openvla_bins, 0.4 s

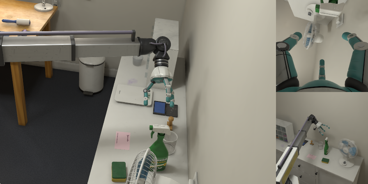R 100 42 1417, 0 98 -22, 98 -4 -21, 118, tips 0 -67 147, 58 34 147, -58 34 147. Camera 2077, 11 -80 -60

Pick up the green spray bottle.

125 154 147 128 128 128 212 128 128 128 128 128 128 128 128 128
